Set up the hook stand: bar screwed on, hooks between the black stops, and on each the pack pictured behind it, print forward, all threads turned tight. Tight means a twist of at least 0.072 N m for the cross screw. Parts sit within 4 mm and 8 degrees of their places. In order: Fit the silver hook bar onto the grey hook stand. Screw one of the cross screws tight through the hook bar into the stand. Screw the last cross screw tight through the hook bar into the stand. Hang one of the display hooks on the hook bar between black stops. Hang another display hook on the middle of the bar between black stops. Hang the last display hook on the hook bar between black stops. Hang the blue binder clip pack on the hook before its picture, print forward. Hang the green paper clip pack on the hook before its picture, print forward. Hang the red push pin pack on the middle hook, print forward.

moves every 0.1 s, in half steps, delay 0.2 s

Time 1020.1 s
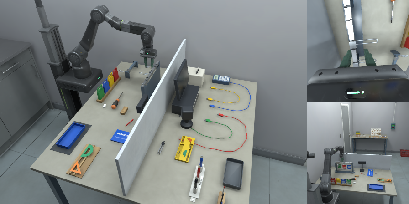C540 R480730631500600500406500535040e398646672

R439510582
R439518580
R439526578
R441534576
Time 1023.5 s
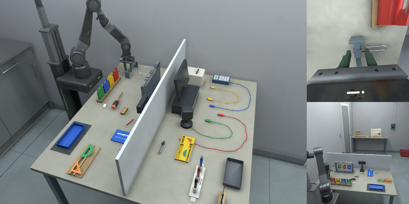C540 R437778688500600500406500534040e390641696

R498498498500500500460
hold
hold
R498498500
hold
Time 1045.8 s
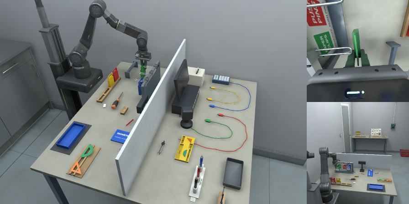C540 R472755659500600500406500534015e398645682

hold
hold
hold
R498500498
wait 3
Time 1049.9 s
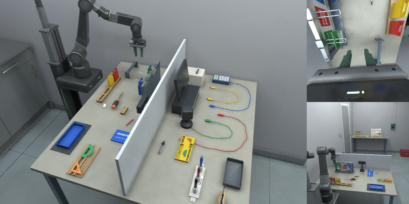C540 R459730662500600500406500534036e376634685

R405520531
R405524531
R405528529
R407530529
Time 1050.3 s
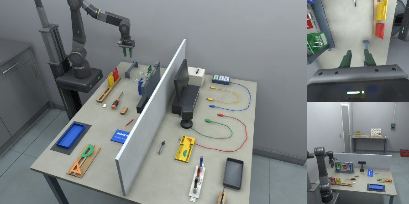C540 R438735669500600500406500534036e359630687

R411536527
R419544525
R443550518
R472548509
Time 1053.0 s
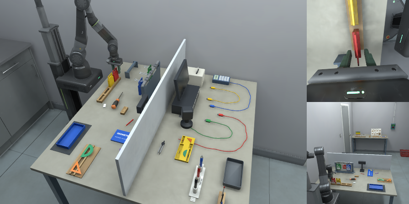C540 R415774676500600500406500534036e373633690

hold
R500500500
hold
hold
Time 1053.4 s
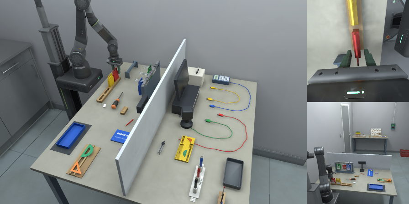C540 R415774676500600500406500534024e373633690

hold
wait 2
R500478500
R500456498
R506438496
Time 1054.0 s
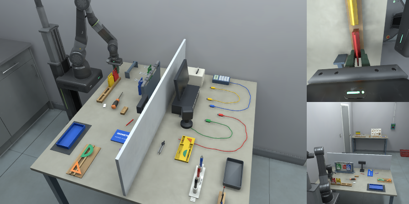C540 R415772676499600500406499534015e371633689

R520432491
R547444478
R569462463
R578480445
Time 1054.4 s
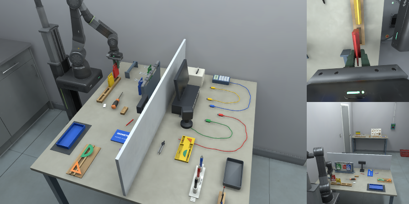C540 R420759674500600500406500534015e361630688

R575490433
R567494426
R565494424
R565496424
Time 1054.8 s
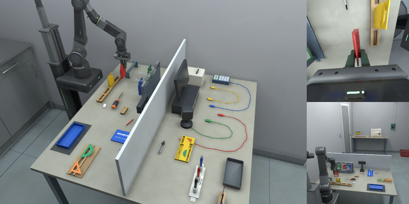C540 R436756660499600501406499534015e374633683

R565496426
R571496433
R576496443
R567498460
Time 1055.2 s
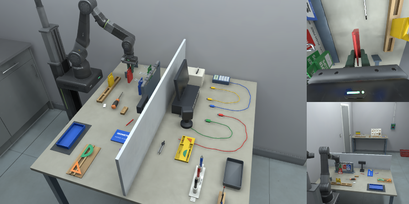C540 R452755644499600501406499534015e387639676

R553498476
R528498489
hold
R498498500
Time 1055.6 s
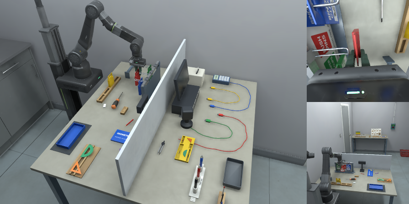C540 R463755637499600500406499534015e395644673

hold
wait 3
R496498502
hold
hold
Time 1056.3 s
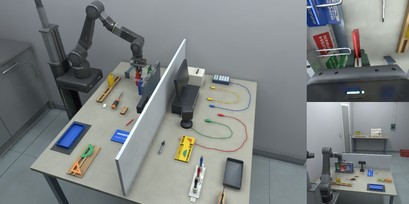C540 R463755637500600500406500534015e395644673

hold
R508498498
R516496495
R520498493
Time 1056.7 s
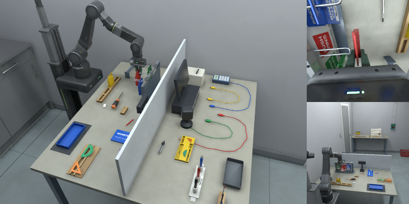C540 R464755637500600500406500534015e396644673

R520502495
R520504495
R518504493
R518502493
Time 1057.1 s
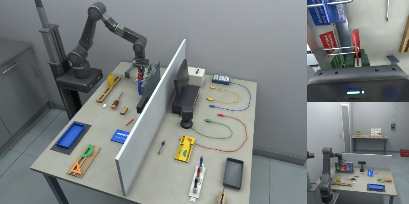C540 R469755636499600500406499534015e399647672

R518500493
R518498493
R518500493
R518502493
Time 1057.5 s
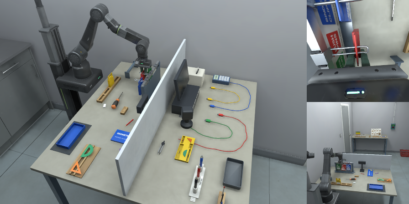C540 R473756634499600500406499534015e403649670

R518502493
R510502496
hold
hold
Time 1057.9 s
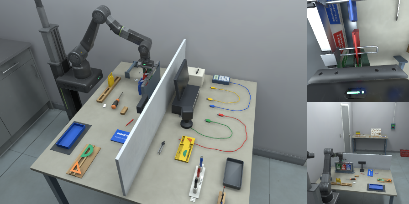C540 R477757633499600500406499534015e406652669

hold
hold
R498498500500500500515
hold
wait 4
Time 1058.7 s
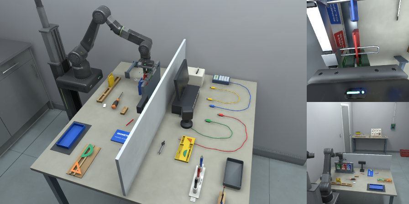C540 R477757633499600500406499534015e406652669

hold
hold
hold
hold
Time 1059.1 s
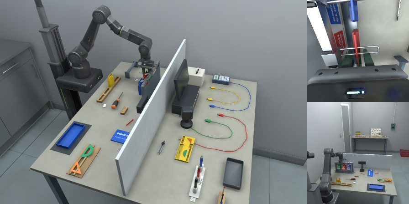C540 R477756633499600500406499534030e406652669

R496468502
R492436502500500498506
R478418499
R462416497
R444422496
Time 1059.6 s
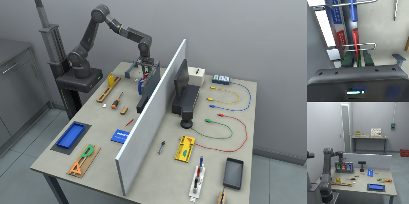C540 R476748633500600500406500534030e400647671

R430432497
R424438497
R422440495
R420442495
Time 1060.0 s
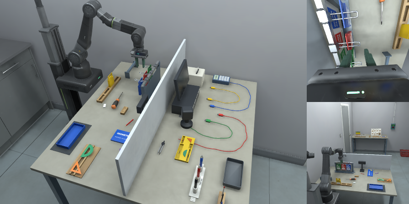C540 R463731632501600500406500534036e385638673

R422444497
R434452498
R452464498
R474480499500500502500
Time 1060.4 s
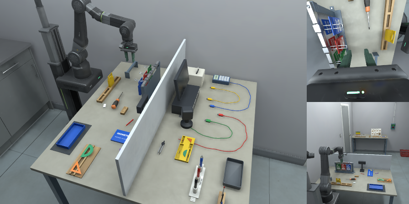C540 R447719631501600500406501535036e369633677

R492492500
hold
hold
hold
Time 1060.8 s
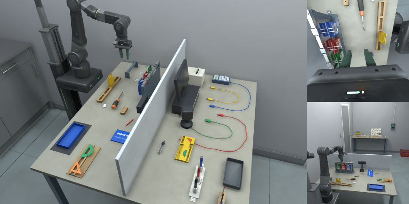C540 R442715631500600500406500534036e366632678

hold
hold
hold
hold
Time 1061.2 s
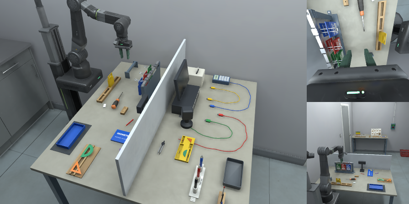C540 R442715631500600500406500534036e366632678

hold
hold
hold
hold
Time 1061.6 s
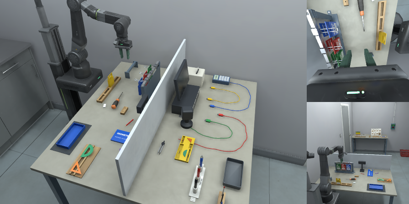C540 R442715631500600500406500534036e366632677

done
